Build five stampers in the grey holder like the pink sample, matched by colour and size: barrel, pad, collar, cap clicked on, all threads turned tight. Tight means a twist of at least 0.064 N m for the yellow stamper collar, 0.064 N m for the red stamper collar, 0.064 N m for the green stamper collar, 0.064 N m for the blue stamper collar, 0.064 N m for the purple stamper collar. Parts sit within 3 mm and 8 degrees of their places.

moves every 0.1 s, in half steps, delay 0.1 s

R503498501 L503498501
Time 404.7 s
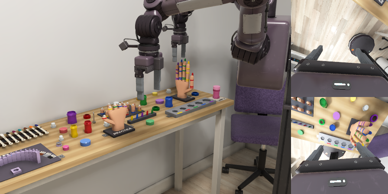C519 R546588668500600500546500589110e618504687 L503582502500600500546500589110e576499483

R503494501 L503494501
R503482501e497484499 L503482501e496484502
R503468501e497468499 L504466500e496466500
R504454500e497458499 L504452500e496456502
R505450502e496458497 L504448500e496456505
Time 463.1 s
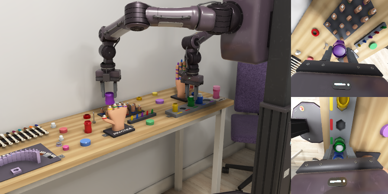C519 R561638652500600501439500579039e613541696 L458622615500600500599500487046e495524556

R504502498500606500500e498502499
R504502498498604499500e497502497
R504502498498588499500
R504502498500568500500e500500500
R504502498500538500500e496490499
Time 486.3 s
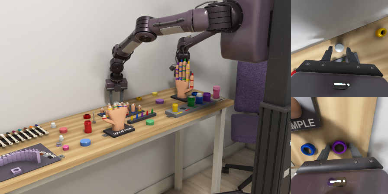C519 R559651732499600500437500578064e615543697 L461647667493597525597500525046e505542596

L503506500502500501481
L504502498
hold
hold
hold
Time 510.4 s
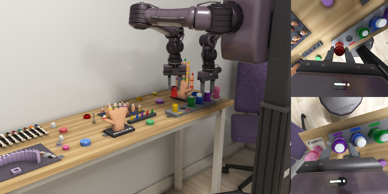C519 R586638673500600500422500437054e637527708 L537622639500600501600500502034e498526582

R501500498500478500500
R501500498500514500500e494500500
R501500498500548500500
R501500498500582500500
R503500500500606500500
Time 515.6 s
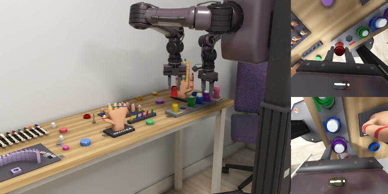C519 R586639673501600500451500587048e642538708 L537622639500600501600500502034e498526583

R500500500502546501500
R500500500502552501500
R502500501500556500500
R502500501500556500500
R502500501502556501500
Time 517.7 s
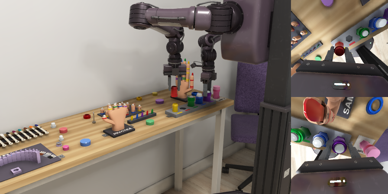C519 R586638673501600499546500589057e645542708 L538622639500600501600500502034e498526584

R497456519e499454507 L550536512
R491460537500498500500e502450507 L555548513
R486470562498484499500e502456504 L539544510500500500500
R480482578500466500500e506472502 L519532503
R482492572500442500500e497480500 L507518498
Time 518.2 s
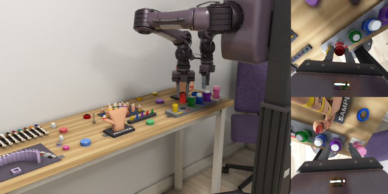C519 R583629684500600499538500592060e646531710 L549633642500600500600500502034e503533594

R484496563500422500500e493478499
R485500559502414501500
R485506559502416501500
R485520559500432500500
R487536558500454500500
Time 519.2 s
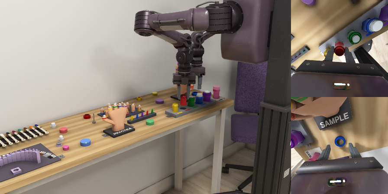C519 R576642711500600499453501588060e639533708 L549634642500600500600500502034e503534594

hold
R500498497
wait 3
R500498497
L500498497
R500498497
hold
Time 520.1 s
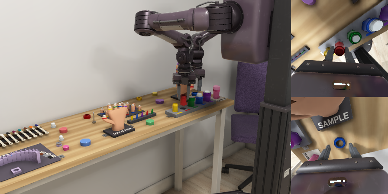C519 R576643711500600500454500589060e639534708 L549634642500600500600500502034e503534594

hold
R501510498 L498512499
R500524497 L498524499
R500528497 L501522498
R500526500 L503516497
R501518498 L503514497
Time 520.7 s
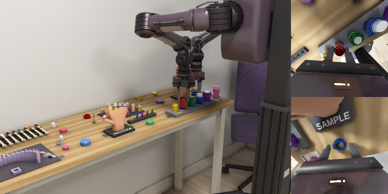C519 R576649711500600499454501589060e637537707 L549639642500600500600500502034e503537595

R501510498 L501514498
L500514497
L500514497
hold
L501500498
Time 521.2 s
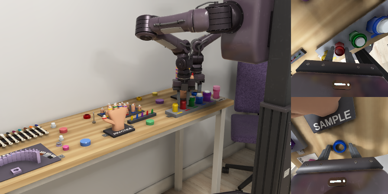C519 R576651711500600500454500589060e637538707 L549642642500600500600500502034e504539595

hold
hold
R501498498501500498479 L501500498498500499510
hold
hold
hold
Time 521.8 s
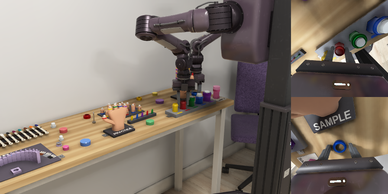C519 R576651711501600500454500589059e636538707 L549642642500600500600500502041e504539595

hold
hold
hold
hold
R500486497502498501500 L500488497
R500466497502494501500 L500470497
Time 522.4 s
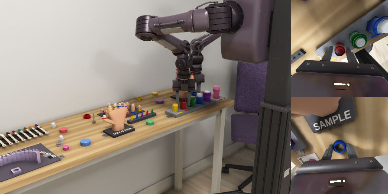C519 R576650711500600500453500588044e637538707 L549642642501600499600500502044e504538595

R502442494500486500500 L505462486502500501516
R506422487500478500500 L510468461
R515420473500472500500 L512476438500500500500e482486466
R523432456498468499500e523456504 L512484420e480486456
R530452439498464499500e521466503 L501490411
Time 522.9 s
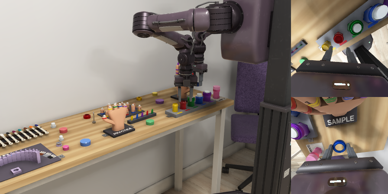C519 R579632706500600500435499576044e644526709 L551634630500600500600500502058e500534587

R539472422500458500500e524478503 L481494409
R544486411500452500500e516490500 L457496409
R545494404500450500500e510494501 L436496406500502500500
R536500404500452500500e493500499 L420498406
R518502410500458500500e469500496 L412498412
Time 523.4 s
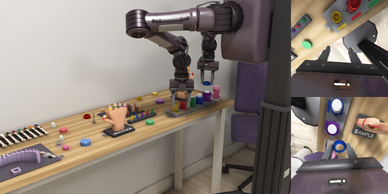C519 R589628682499600501409499540044e648523710 L538633604500600500600500501060e495530554

R493506420498462499500e444506494 L410500418e537500346
R466506433498466499500 L405500420
R445508447500470500500 L401500419
R436508460500474500500 L403500420499502502500
R443506474499480502500 L405498420
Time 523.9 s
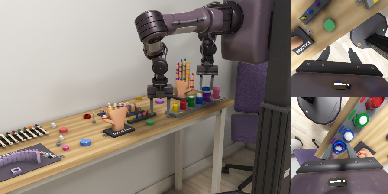C519 R577630664500600500400500508044e629525706 L508633580501600500600499500060e510530516

R459504483499488502500 L407498421
R478502492 L408498422
R493500496502498501500 L407498424
L404498424
L403498426
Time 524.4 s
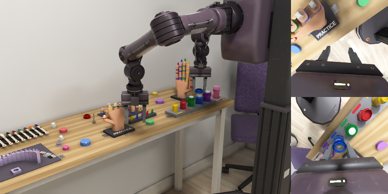C519 R573631662500600501400500504044e623526703 L482633558501600500600499500060e520530505

L401498431499502502500
L397498439
L399498454
L406496474
L415500494
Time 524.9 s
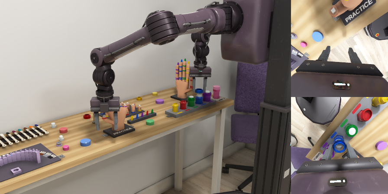C519 R573631662500600501400500504044e623526703 L456633546501600500600499499060e513529512

L419504517e444502576
L429516526e446504586
L444532525
L466540515
L485536508
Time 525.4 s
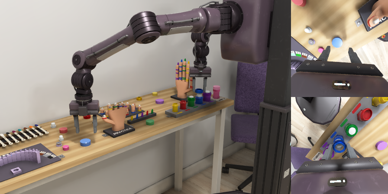C519 R573631662500600500400500504044e623526703 L438640551501600499600499499060e501532532

L499522502
L504508498
hold
hold
hold
hold
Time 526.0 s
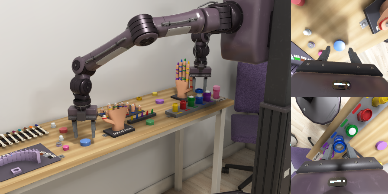C519 R573631662500600501400500504044e623526703 L438644551500600499600500499060e500534534

hold
R504500501 L504496501
R506500502
L504496501
hold
hold
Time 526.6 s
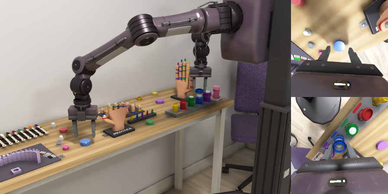C519 R573631662500600501400500504044e623526703 L438643552500600499600500499060e500534534

R503508500 L503510500
R503518500 L503522500
R503522500 L502526501
R503520500 L502524501
R503516500 L504516501
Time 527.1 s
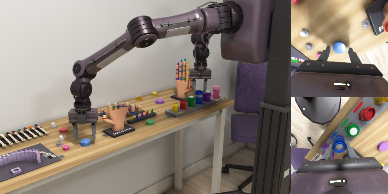C519 R573635662500600501400500504044e623529703 L438649552500600499600500499060e499537537

R503510500 L503508500502500501500
R504508498497500500500
R504506498497504500500
R503504500500526500500e498508499
R503502500500554500500 L504498501
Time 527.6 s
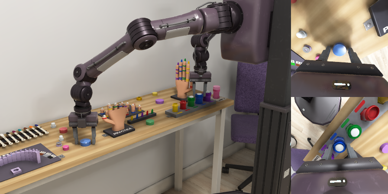C519 R573637662500600500401500512044e623531703 L438650552500600500600500499060e499537538

R503502500500580500500
R503502500500598500500e507528501
R503502500500606500500 L503496500
R503502500500606500500
R503502500500606500500e508526499
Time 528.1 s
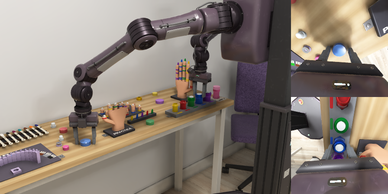C519 R573637662500600500439500579044e626538704 L438651552500600500600500499060e499537538

R503502500500606500500
R503502500500606500500
R503502500500604500500e505526497
R503502500500588500500
R502502501500568500500
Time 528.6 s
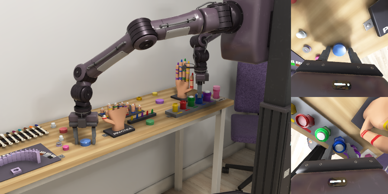C519 R573638662500600500537500593044e629544704 L438651552500600500600500499060e499537538

R502502501500540500500
hold
hold
R503500500
hold
